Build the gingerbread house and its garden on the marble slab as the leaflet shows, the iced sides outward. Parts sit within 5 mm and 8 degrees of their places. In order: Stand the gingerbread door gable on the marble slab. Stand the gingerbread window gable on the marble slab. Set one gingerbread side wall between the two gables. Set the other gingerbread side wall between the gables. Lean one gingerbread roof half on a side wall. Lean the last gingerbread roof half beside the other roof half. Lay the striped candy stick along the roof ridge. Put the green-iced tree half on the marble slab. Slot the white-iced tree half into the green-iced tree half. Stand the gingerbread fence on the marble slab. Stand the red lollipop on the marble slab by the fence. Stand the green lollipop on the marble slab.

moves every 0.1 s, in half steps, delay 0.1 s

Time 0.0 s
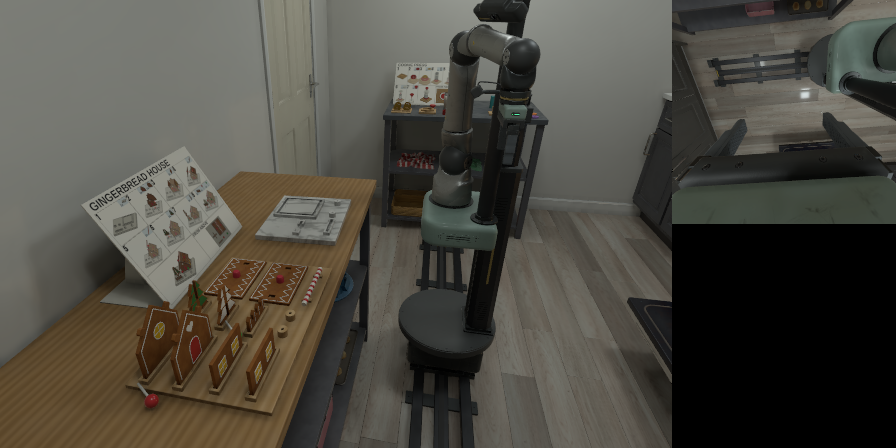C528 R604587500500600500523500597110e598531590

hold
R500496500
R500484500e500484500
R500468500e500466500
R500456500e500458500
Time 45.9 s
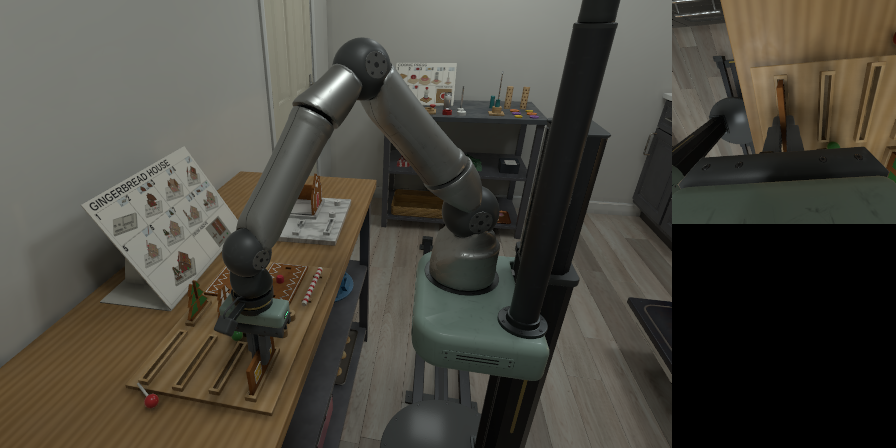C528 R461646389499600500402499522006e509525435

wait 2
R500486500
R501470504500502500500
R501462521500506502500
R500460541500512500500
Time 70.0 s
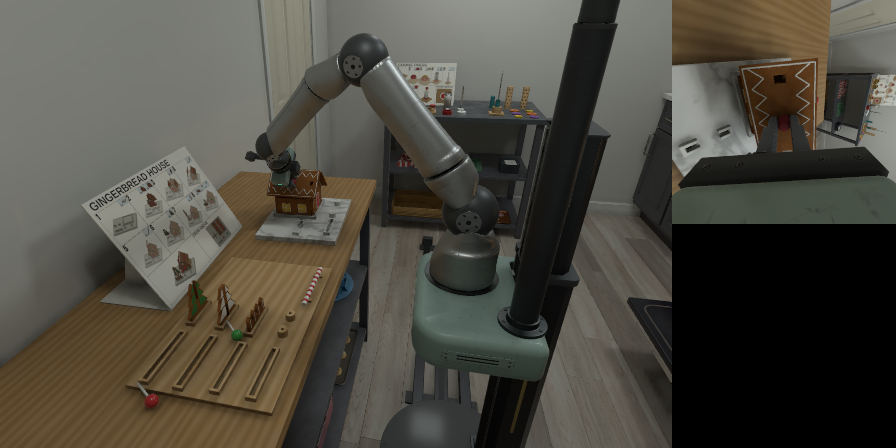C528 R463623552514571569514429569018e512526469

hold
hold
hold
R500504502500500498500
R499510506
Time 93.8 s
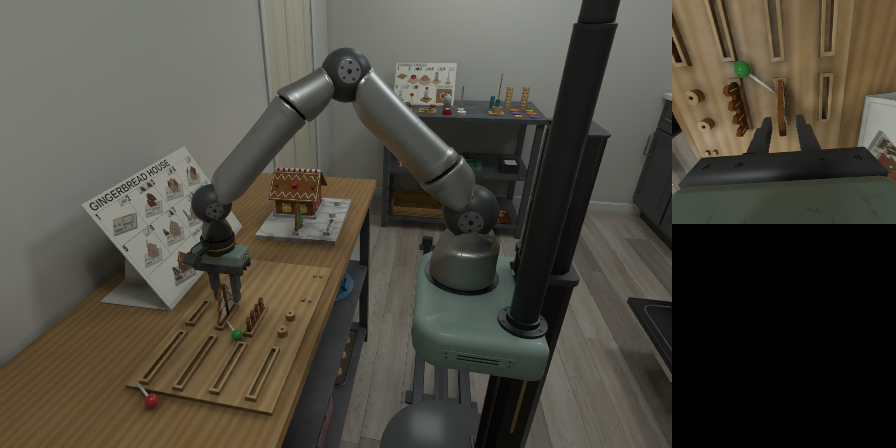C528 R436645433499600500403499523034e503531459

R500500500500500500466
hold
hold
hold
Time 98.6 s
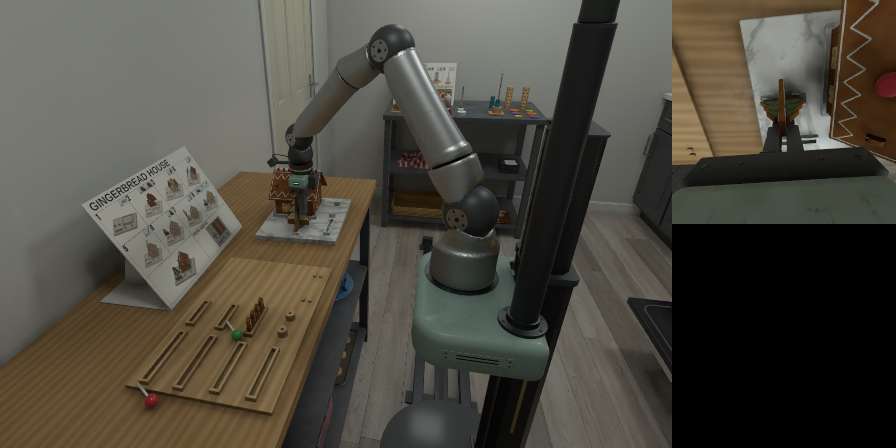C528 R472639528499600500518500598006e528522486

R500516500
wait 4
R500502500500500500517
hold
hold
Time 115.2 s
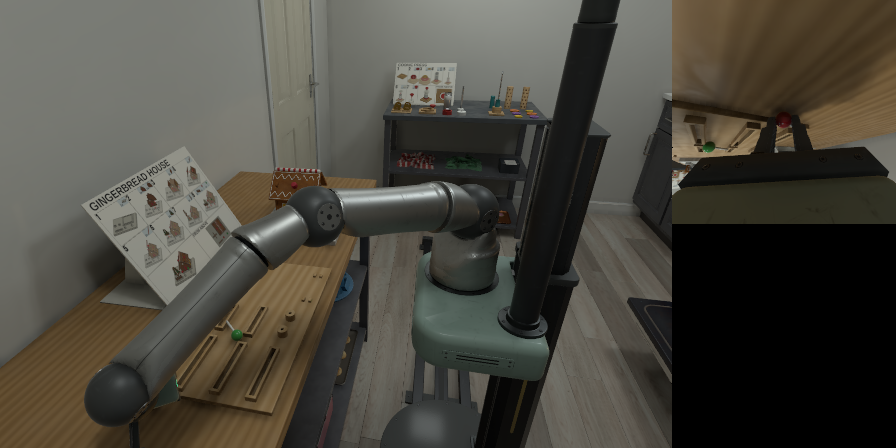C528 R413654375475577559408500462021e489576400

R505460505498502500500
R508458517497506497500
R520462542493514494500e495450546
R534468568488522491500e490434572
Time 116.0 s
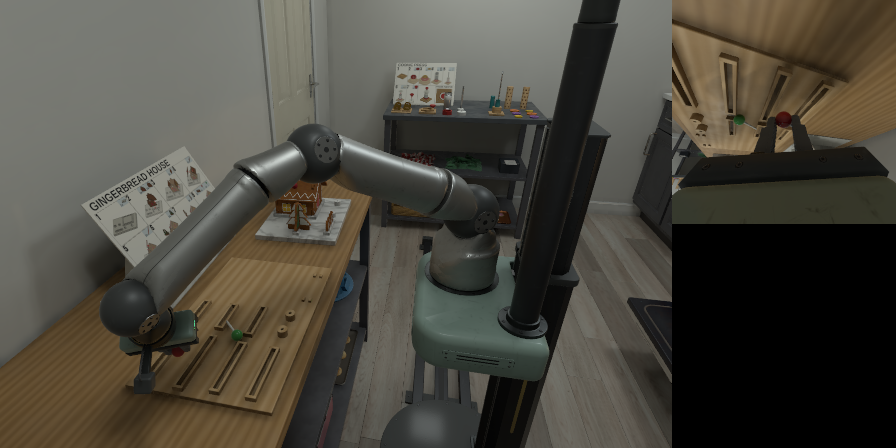C528 R426640399499586550401506487021e489550426

R559482608476540488500
R558482607476540490500
R558482607475538492500
R556482605475538494500
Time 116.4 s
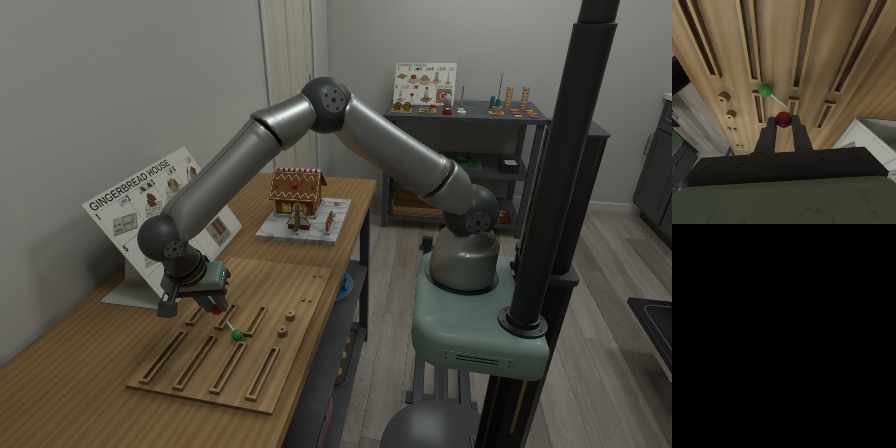C528 R437636419516592535401513511021e494539443

R554480604474538496500e556454597
R554480604474538498500
R552482606474538498500
R550480605475538500500
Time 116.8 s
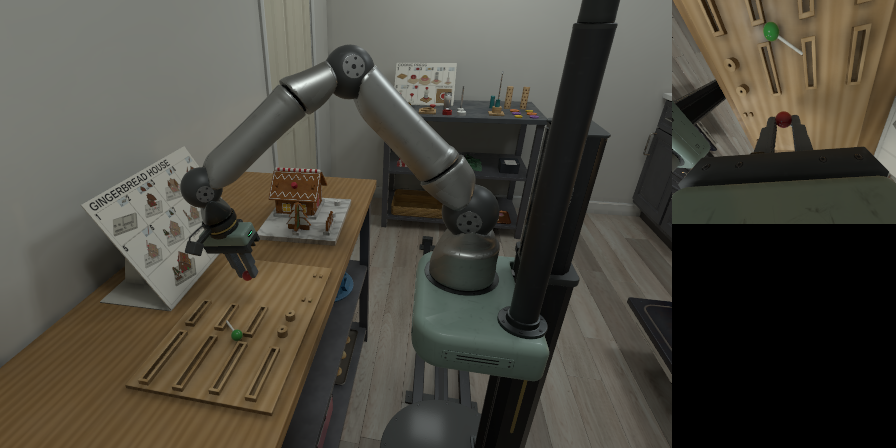C528 R449632442525596510409520535021e507528464

R550480603475538502500
R550480603474536504500
R548480603476536504500
R546480604476538506500
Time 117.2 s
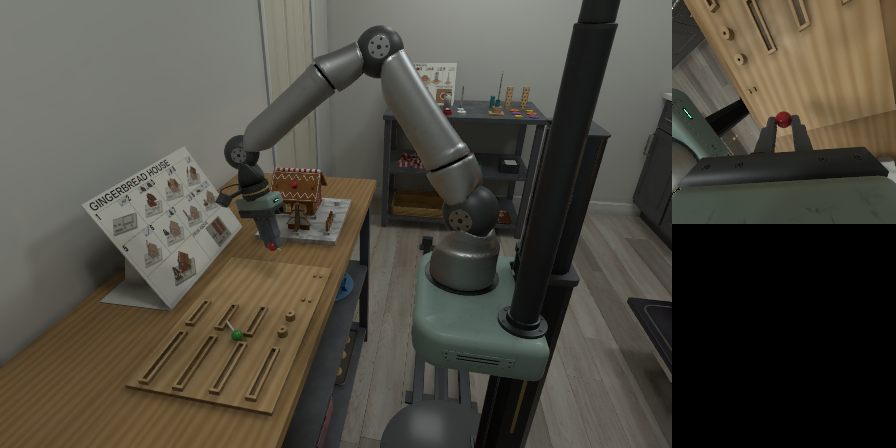C528 R460628466523596484421528555021e523522478

R546478604477538509500
R545478606477536509500
R544478604479536511500
R543480606478538513500e561504546
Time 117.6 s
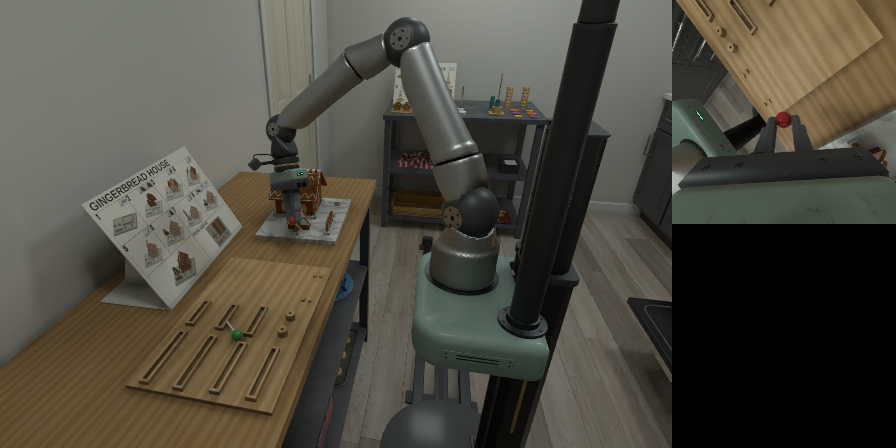C528 R472622492506591460440536572021e541519490

R543480608480538514500
R542478610480536515500
R542476610482536516500
R542478610483536518500
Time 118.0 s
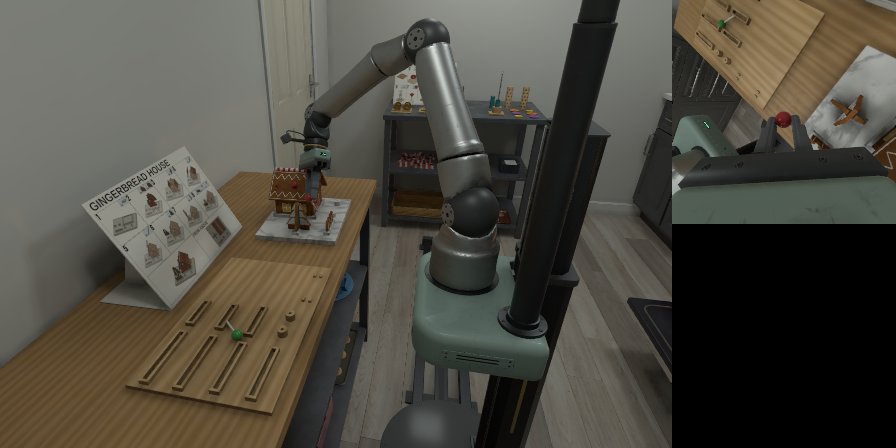C528 R481617516483583448457542580021e553521500

R541482609485536519500
R539490607485536519500
R535514591487530517500
R528542571492524515500
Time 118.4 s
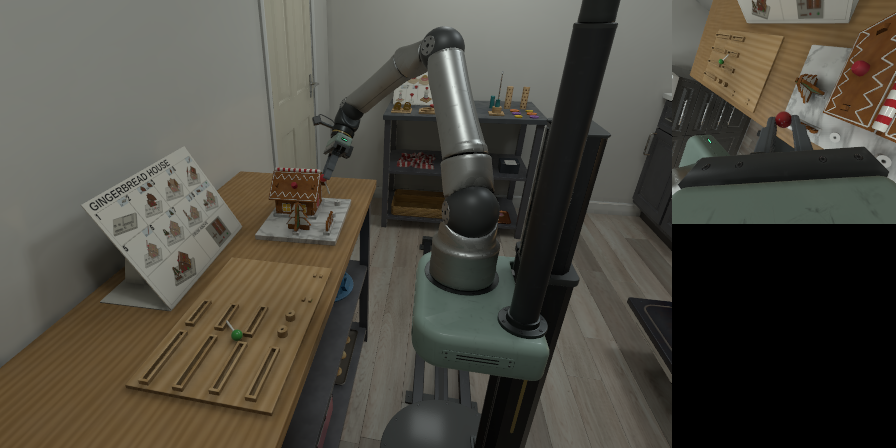C528 R490614540457573446474547584021e563528510

R515570545496516509500
R506584524499508504500
R501570511
R501544502
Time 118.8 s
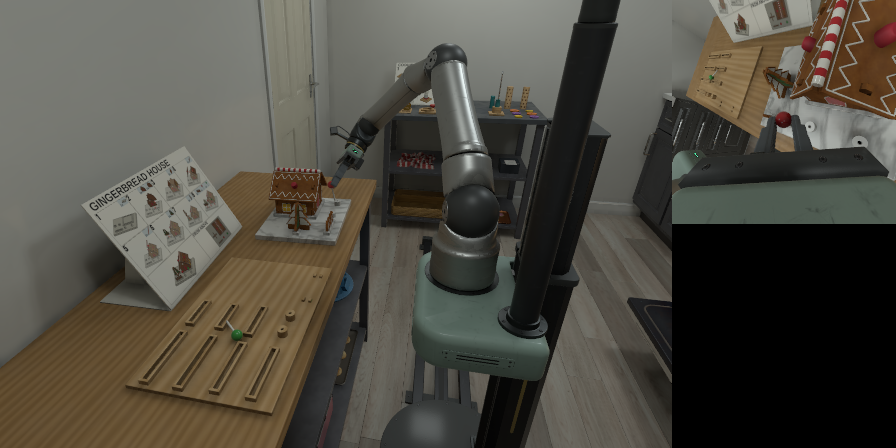C528 R493630549448568449479548585021e565537519

R500520498
R500506498500500500500
hold
hold
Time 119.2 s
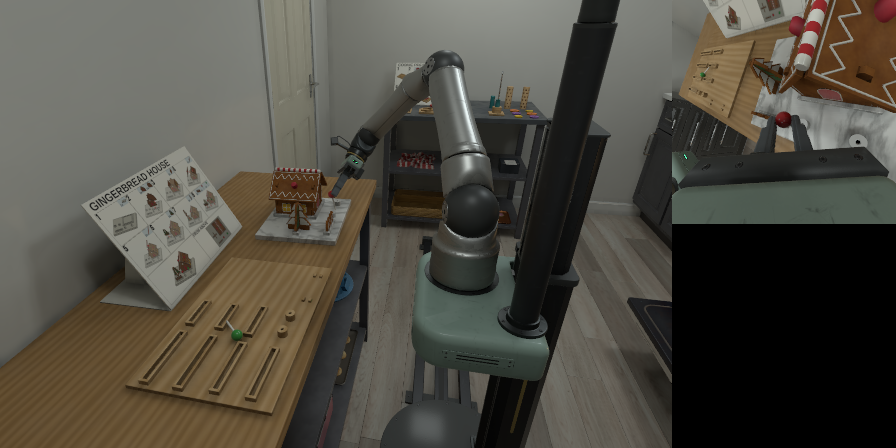C528 R494634549448568449480548585021e565538520

hold
R500498502501500504500
R498500501501500511500
R498502500503500519500
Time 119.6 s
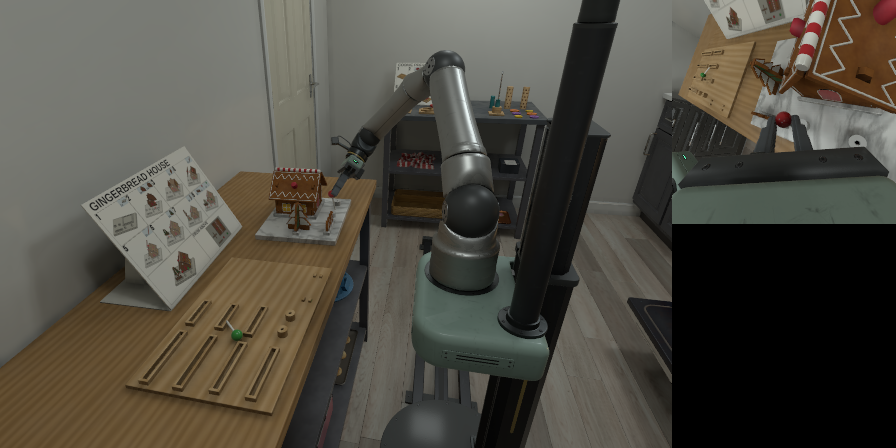C528 R493634549446567449478547586021e566538520

R498500500504500524500
R500500500501502519500
R500500502501502513500
hold
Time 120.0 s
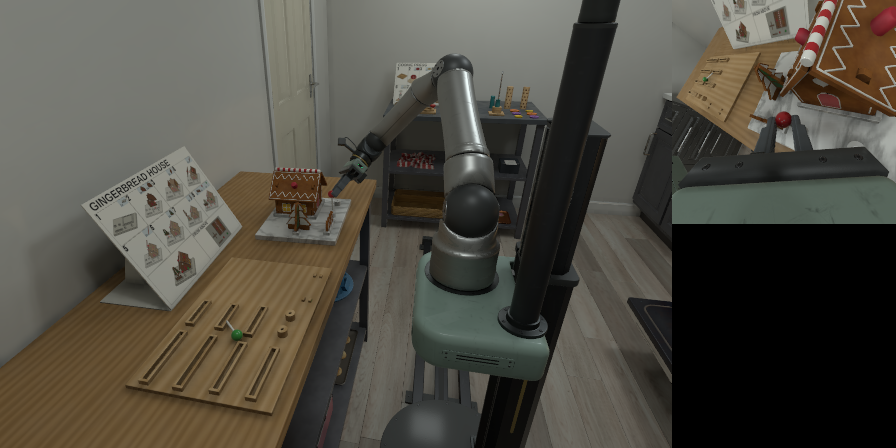C528 R493634549436560451473542587021e572540522

R500500500
R500502500500498502500
R500500500
R500500500500500500500
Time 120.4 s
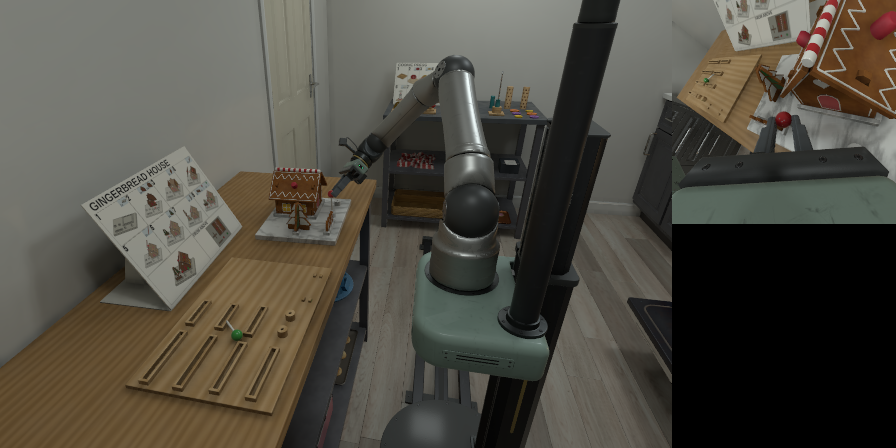C528 R493634549435558451471541586021e573541523

hold
hold
hold
R500506500
R500514500
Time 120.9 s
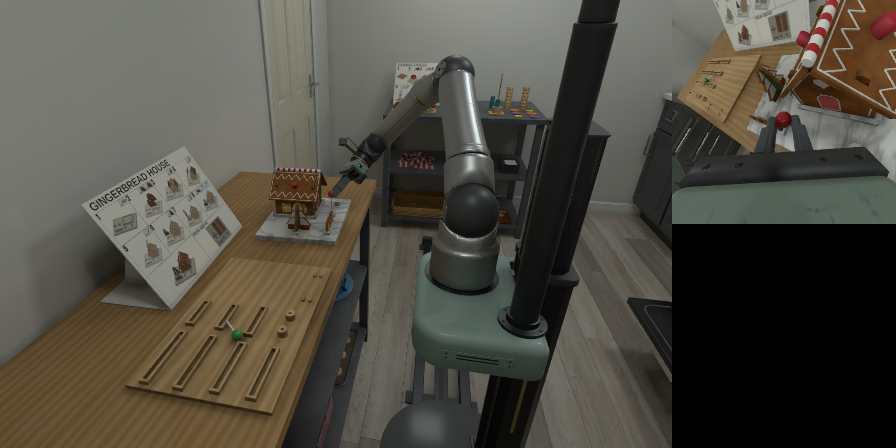C528 R493634549435558451471541587021e573541522

R500518500
R500518500
R500520500
R500522500
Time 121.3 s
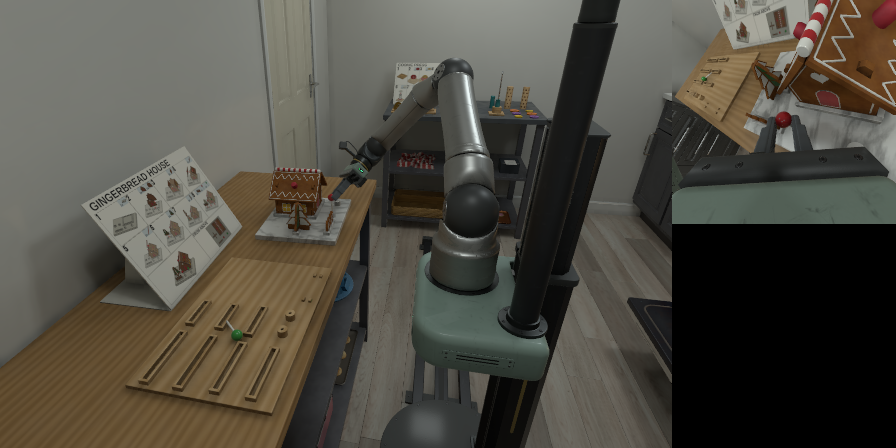C528 R493638549435558451471541587021e573544524

R500514500
hold
hold
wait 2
R500504500500500498519
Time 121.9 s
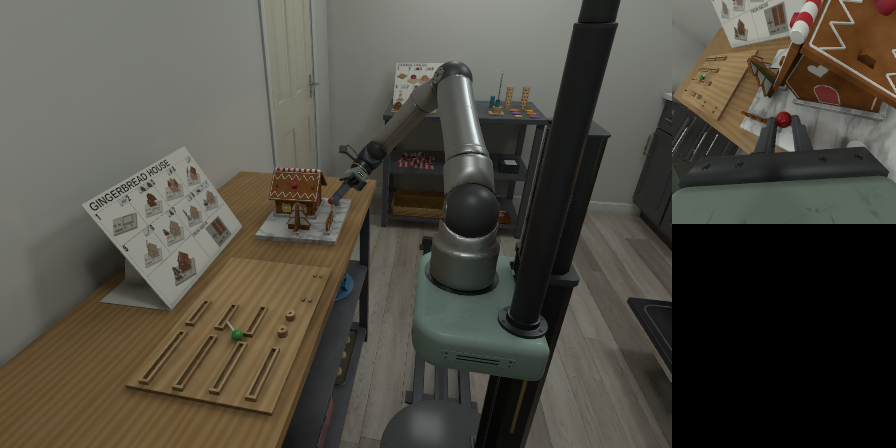C528 R493640549435558451471541586021e573545525

hold
hold
hold
R500498500
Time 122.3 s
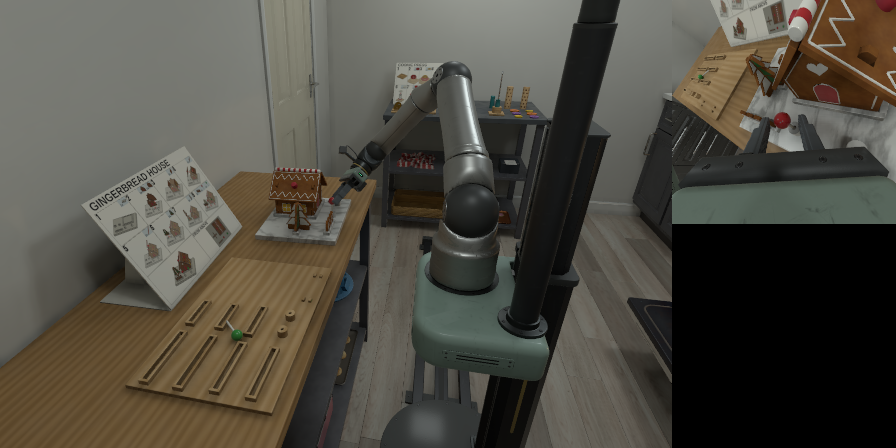C528 R493640549436559451471541587040e572545525

hold
hold
hold
hold
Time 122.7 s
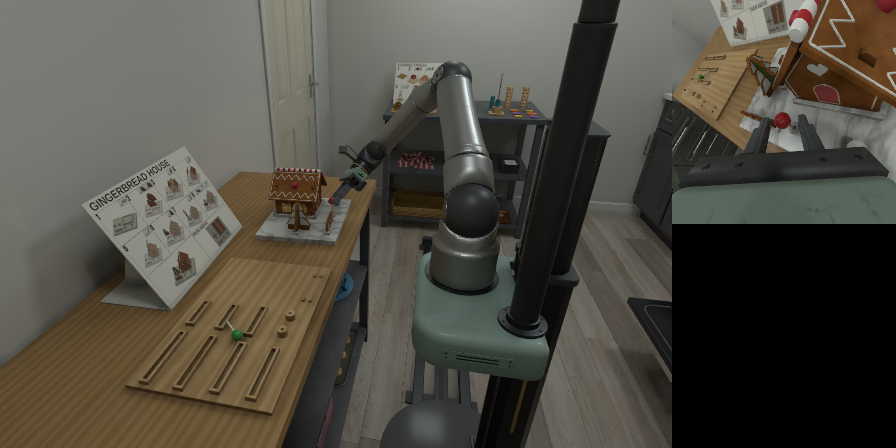C528 R493640549436559451471541587040e572545525

R509492506
R517480513500500500493
R516464512
R507450504
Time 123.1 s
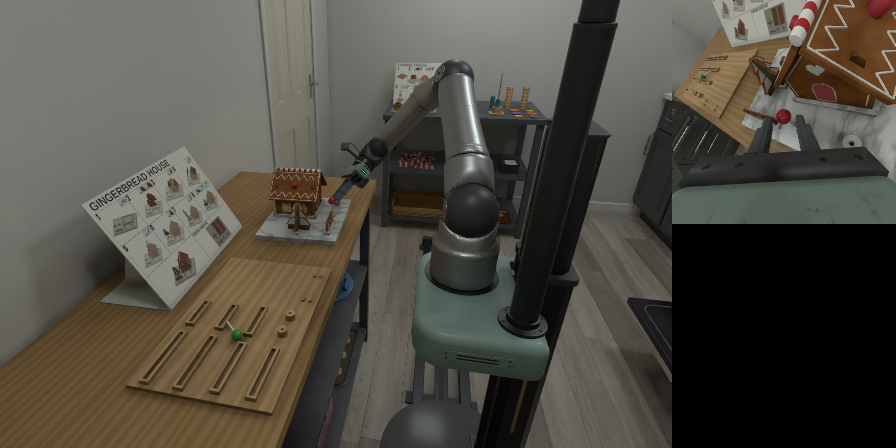C528 R495637551436559451471541587033e573544524

R500434485503494497500
R492426465506488491500
R482444440508482484500
R477472418512474476500
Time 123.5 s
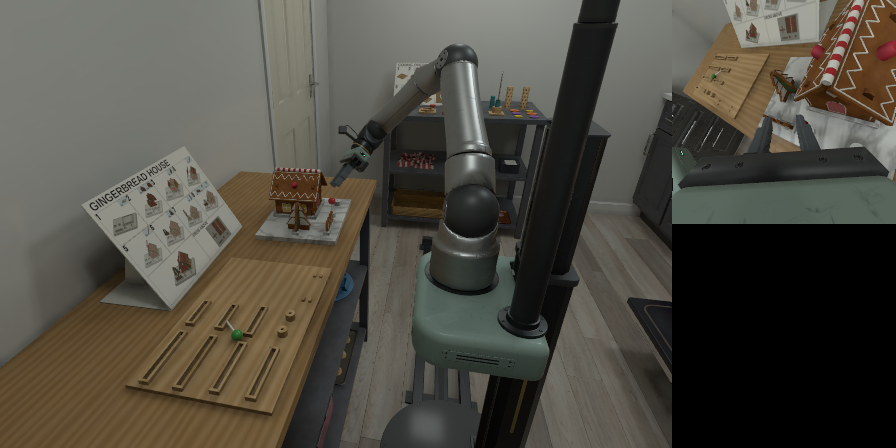C528 R495623546441563449468539586033e572534517

R474498401517468473500e451456448
R470516389519464472500
R470522389522464470500
R468522389526464471500
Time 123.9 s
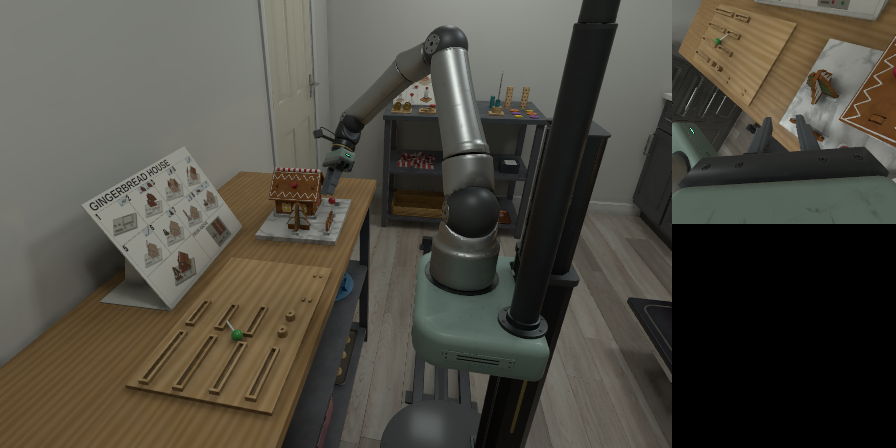C528 R488624520473582449453535581033e558522502

R470520391527462474500
R469520393527462476500
R467518395528464478500
R467518395530464481500
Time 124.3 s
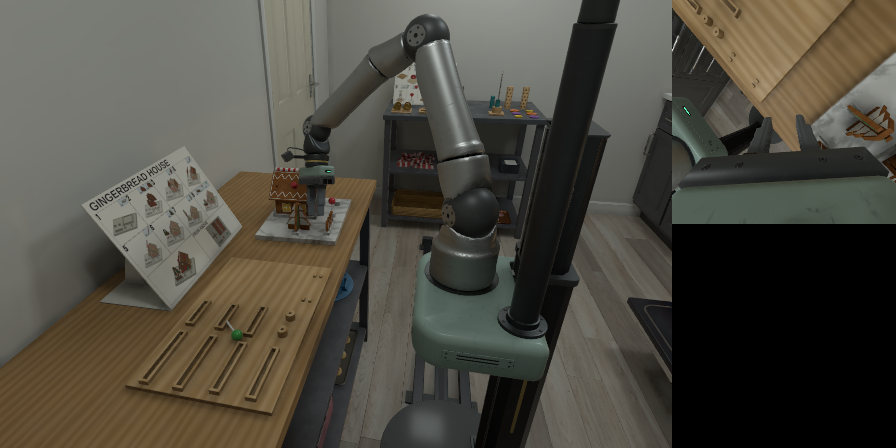C528 R481628499500592462439530573033e547518492

R467518395532464481500
R464518396533464484500
R464516396533462486500
R462516398534462488500
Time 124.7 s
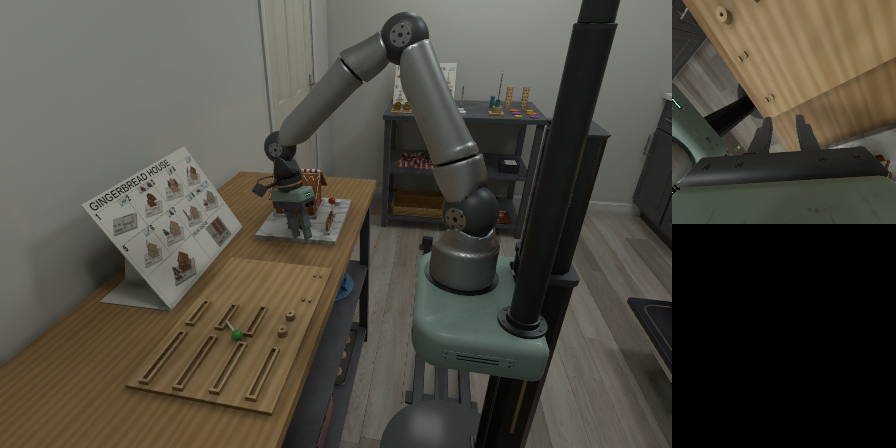C528 R473632473522597492422522558033e530517476

R460516397535464490500
R460514395535464492500
R460514397534464494500
R456514398536464497500
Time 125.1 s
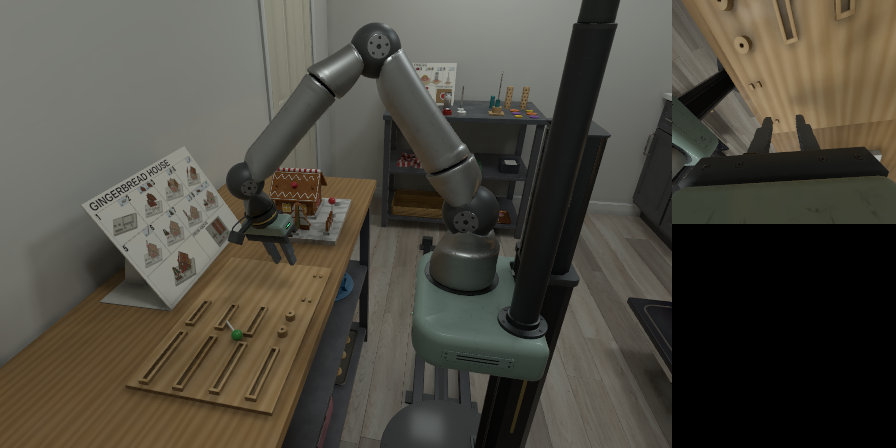C528 R464636450525593525409514539033e514522460

R454514396537462499500e430546416
R454512396537462501500
R454512396536464503500
R454514398536464505500
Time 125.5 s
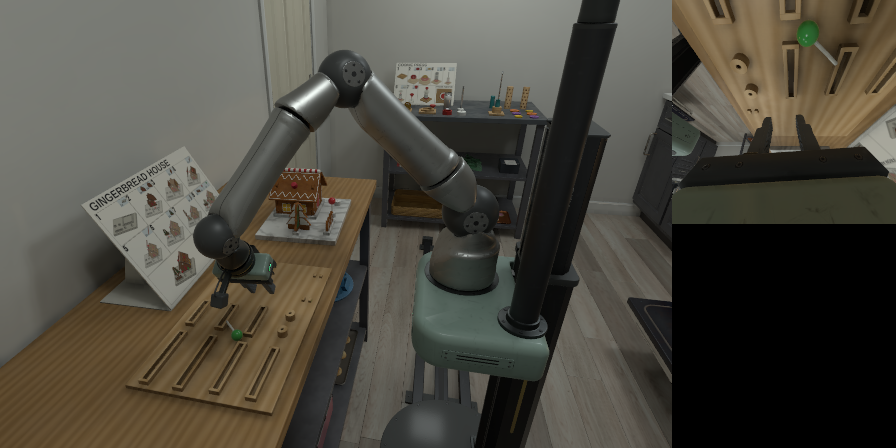C528 R454638427514582556401506515033e499534440

R456516404532466506500
R461520416527470507500
R473526442519480507500
R484530467511488505500
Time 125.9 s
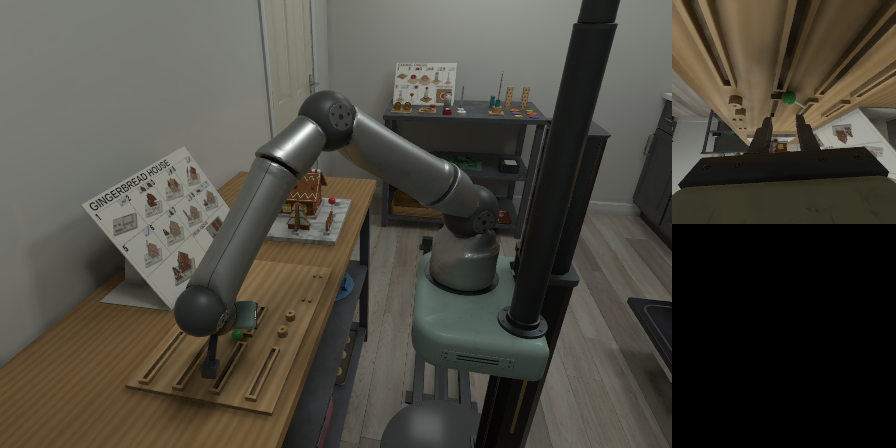C528 R446643408496568573400501494033e494546420

R491524496
R498520510502498500500
hold
R501504504
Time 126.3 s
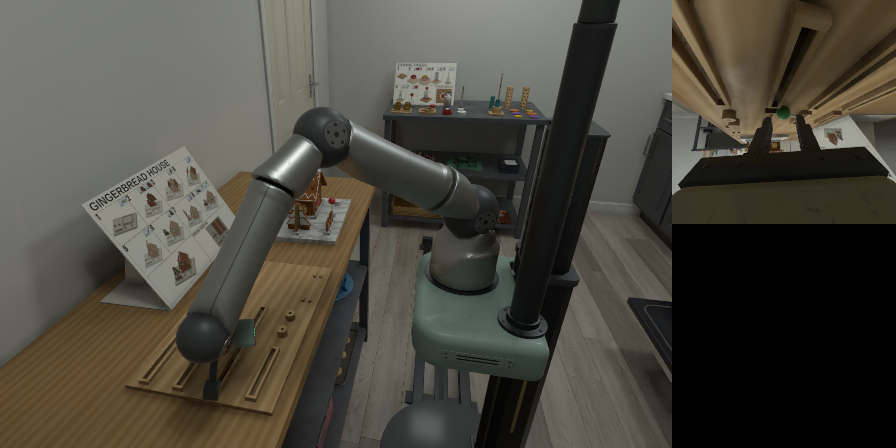C528 R444647408494566575400500492033e492550418

hold
hold
hold
R499508510498500500500
R497516520496498499500
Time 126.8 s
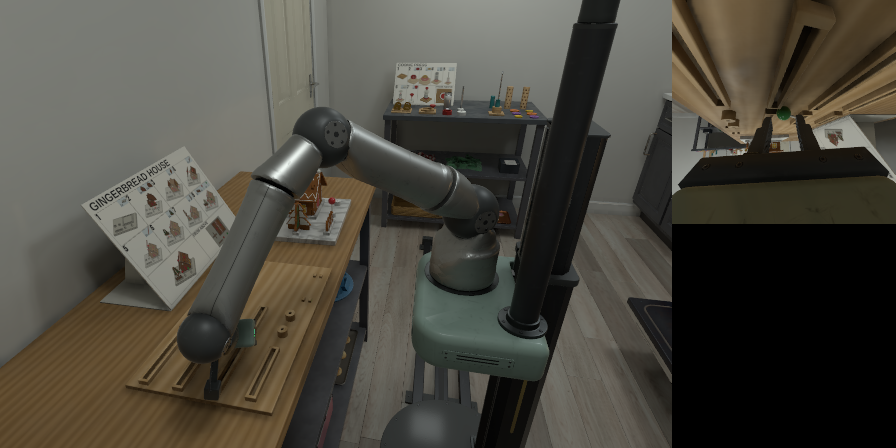C528 R445647408494566574400500492033e492549418

R496520524
R499518522
R499512512
hold
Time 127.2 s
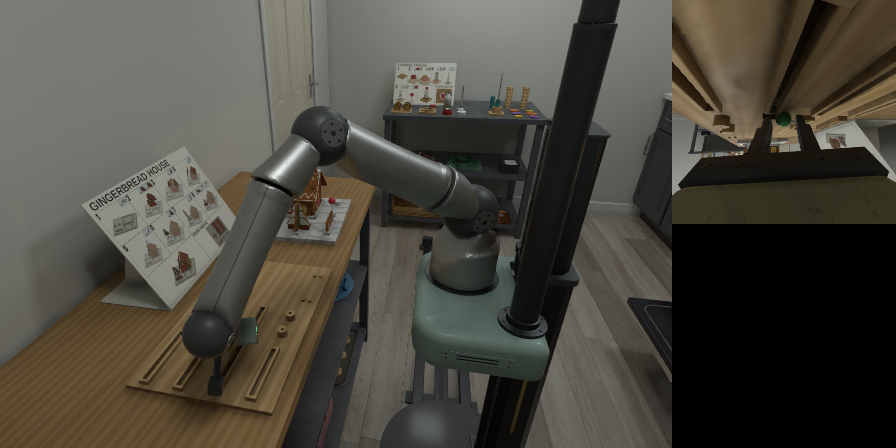C528 R444651413493568573400500491033e491550421

hold
R500500500500500500467
hold
hold
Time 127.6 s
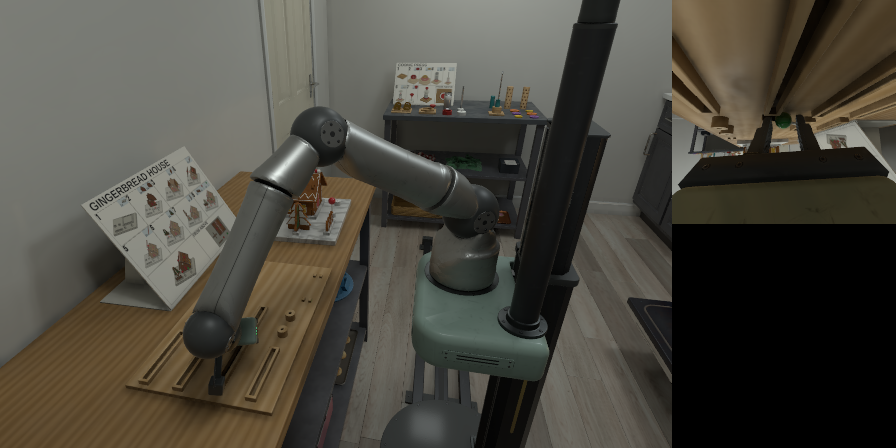C528 R444651413493568573400500491028e491550421

hold
R500500500
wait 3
R500486500
R500472500
R503460505498502500500
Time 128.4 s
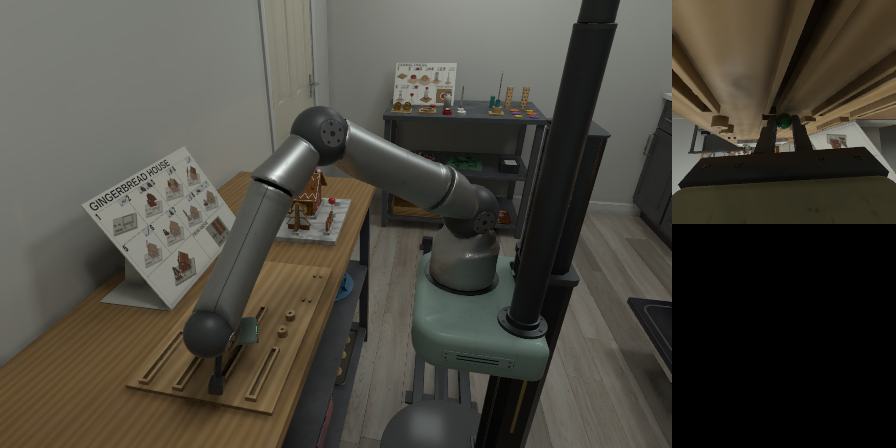C528 R444650414493568573400500491021e492549421

R507458514496506499500e512470528
R517462539491514496500
R528468567484522492500
R538472588475528492500
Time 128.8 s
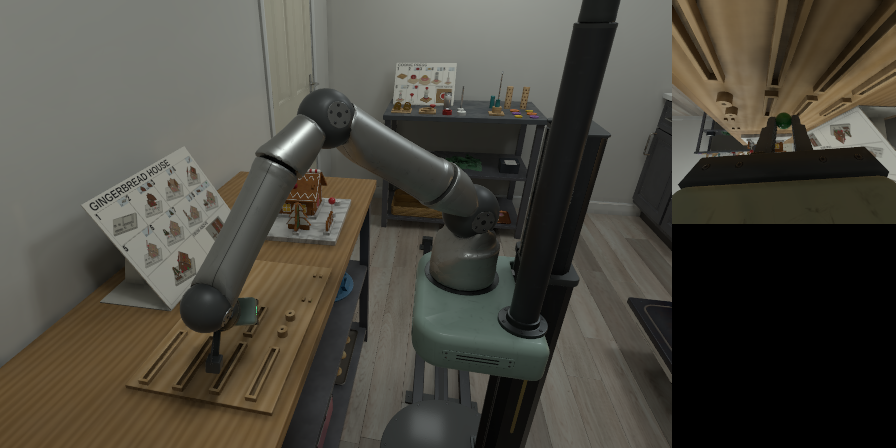C528 R446642418498571571400501496021e494542427

R544476602471532493500
R545480606469534492500
R544480604468536494500
R543480606468536496500
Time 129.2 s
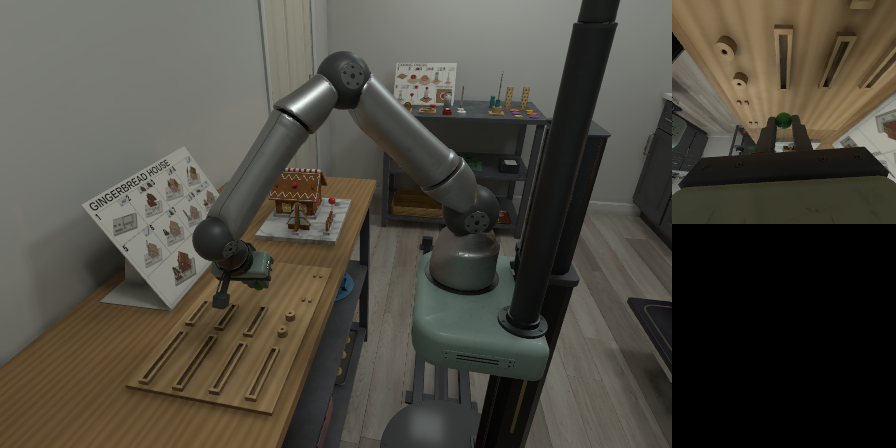C528 R456636442519585550403510521022e506527452

R543480606468536496500
R542478603468536498500
R540478603468534502500
R540478603470534505500e563482568
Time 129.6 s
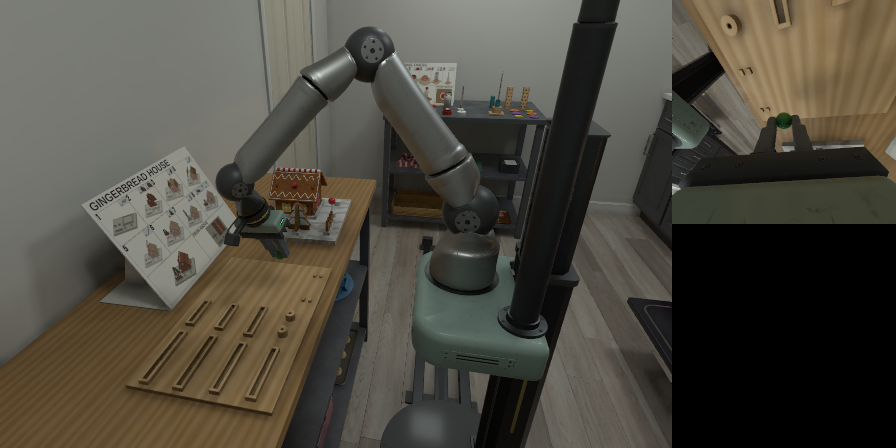C528 R466631465530593520412519543022e520520468

R538478602470534505500
R538478604470534505500
R538476604469536507500
R535476606470536511500
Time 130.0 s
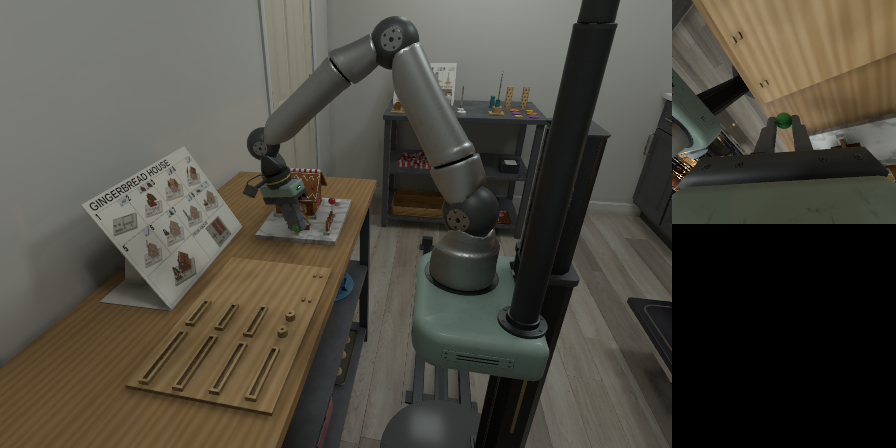C528 R474626488527596490425528560022e533518482

R533476605470534513500
R534476603472534514500
R533476605472534514500
R531474607473534516500
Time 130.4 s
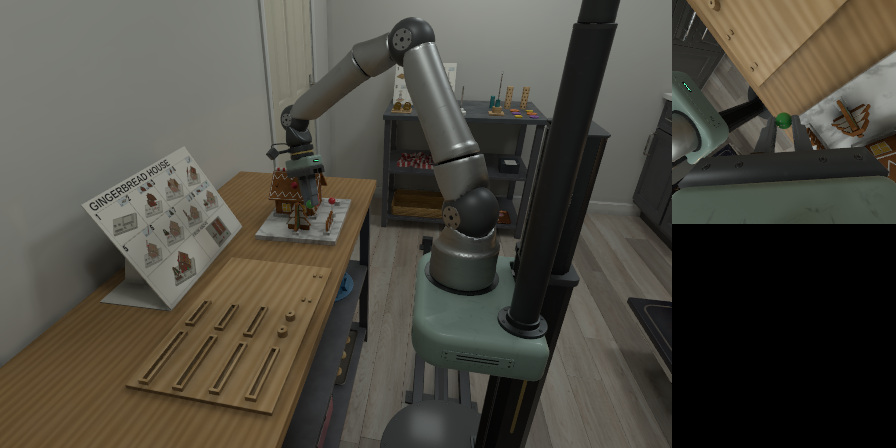C528 R482620512511592463439536571022e542521494

R530474609475536518500
R530474609477536519500
R530474609476534521500
R528474608478534523500
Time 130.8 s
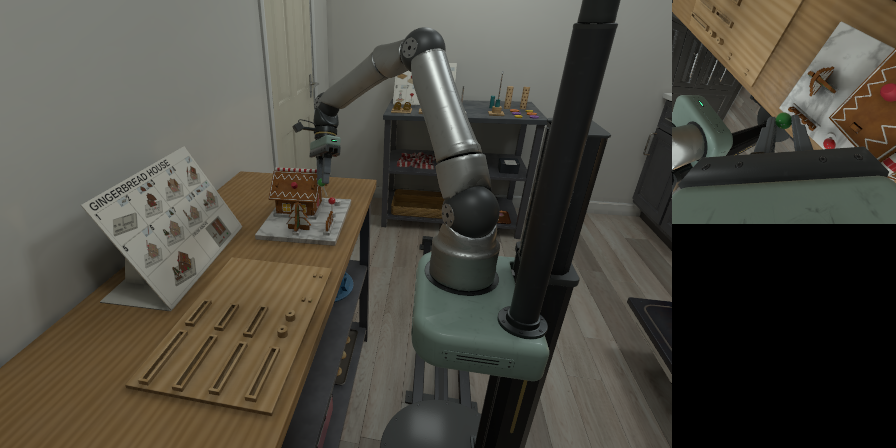C528 R488614536486583446454543578022e551528508

R530476611480534524500e550552564
R527486606482534522500
R525502599482532522500
R518534577487524519500
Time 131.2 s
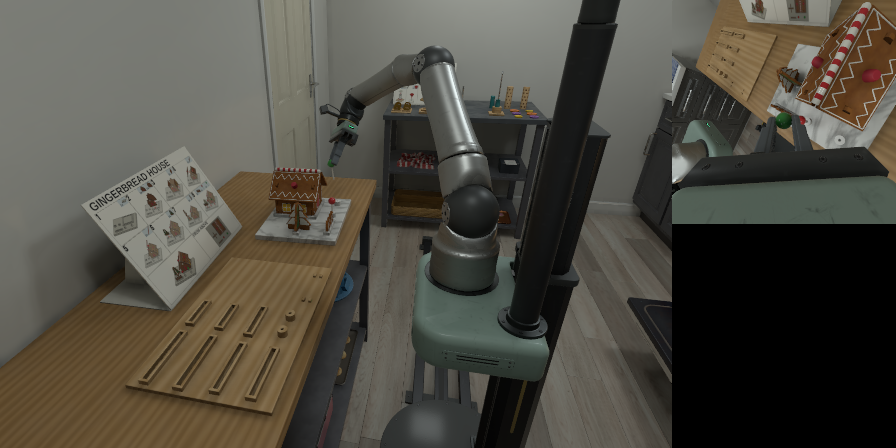C528 R494610558462572442465547581022e559537518

R513566555493516513500
R505586530496510507500
R503592511
R501574502
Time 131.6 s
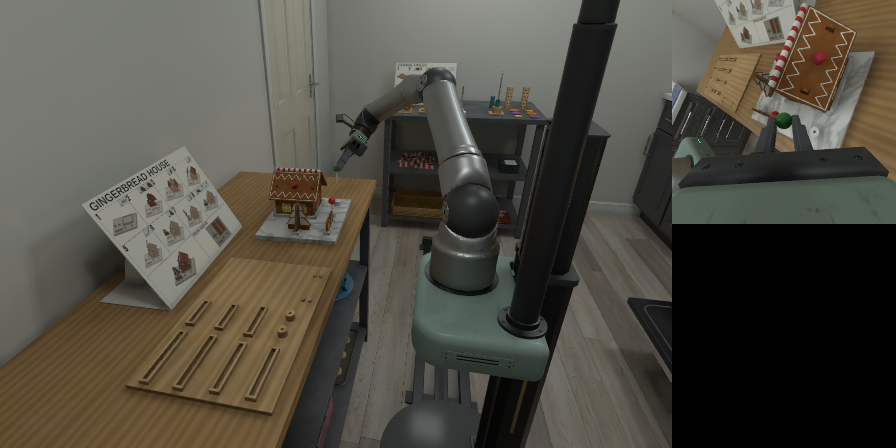C528 R497625571446562443471550581022e564553530

R500546500
R500520500
hold
hold
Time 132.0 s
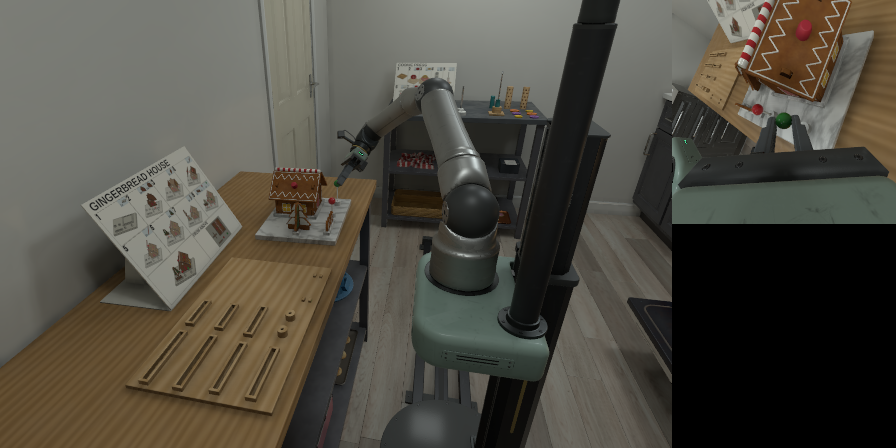C528 R498634571446562443471550582022e564556531

hold
hold
R498506500
R498512500500500502500
R500516502
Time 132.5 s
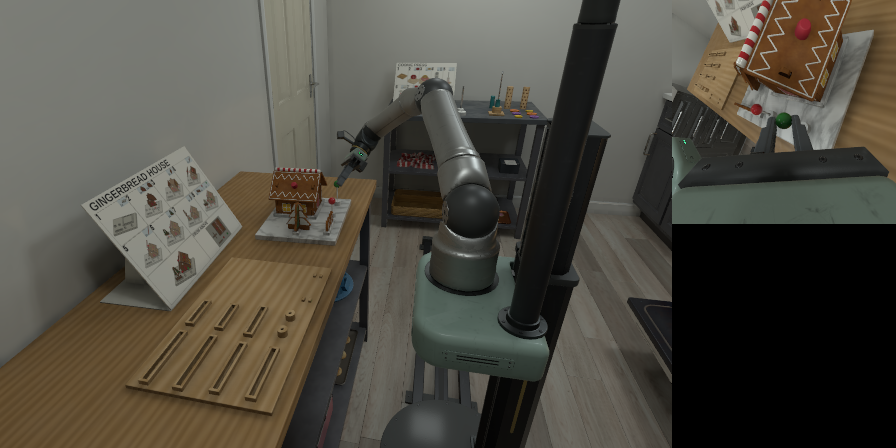C528 R497635571446562443471550582022e563556532

R500518500
R500522500
R500522500
R500512500
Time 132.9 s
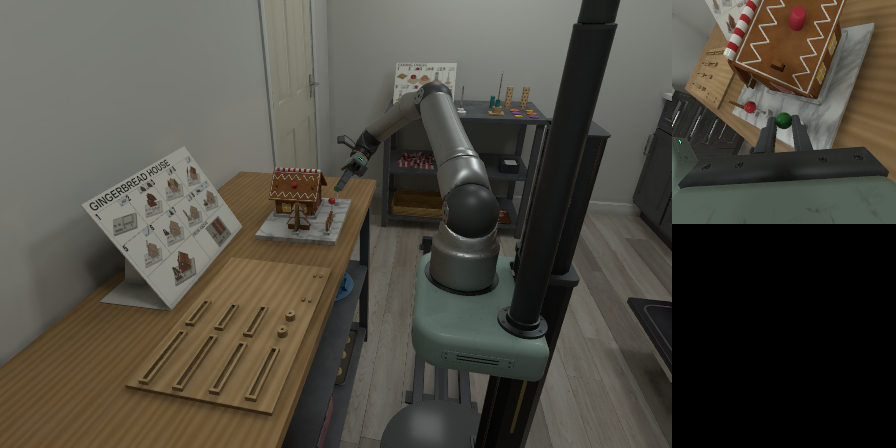C528 R497639571446562443471550582022e563558533

hold
hold
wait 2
R500502500500500500519
hold
